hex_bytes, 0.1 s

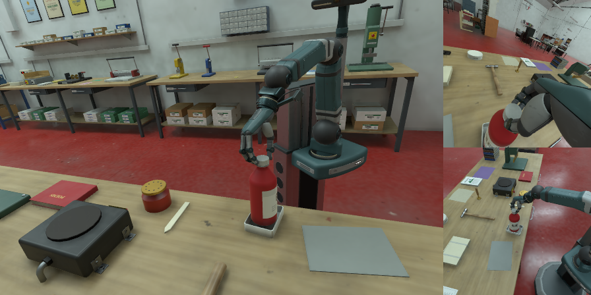R 80 328 630, 13 94 -30, -91 0 -40, 30, tips 16 24 124, 22 70 126, 4 69 125. Camera 556, -4 41 91, 100 10 0

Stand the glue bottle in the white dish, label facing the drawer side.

7F97FC81D800800800D79800800800800800800800800800
